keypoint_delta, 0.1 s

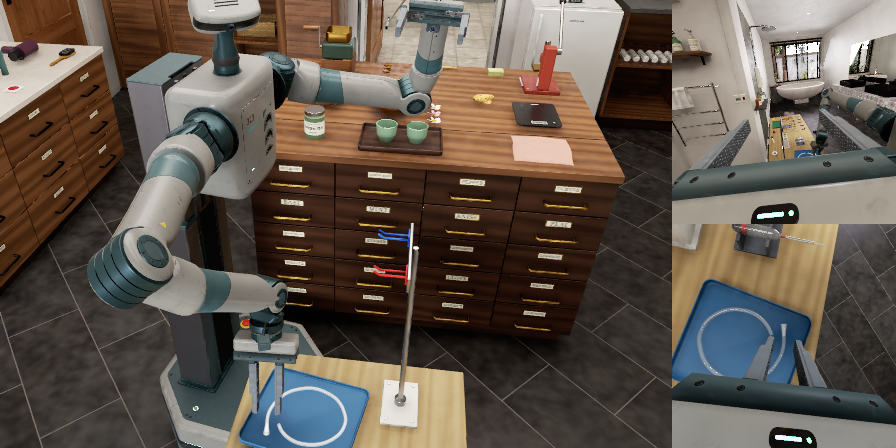R -143 1031 795, -2 94 -33, -100 1 9, 37. L 211 396 1316, -23 9 -97, -97 -4 23, 128. Camera 1833, 0 57 82, 100 0 0

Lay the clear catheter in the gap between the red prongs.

R500518501497500503506501501 L501500500499501500499500500
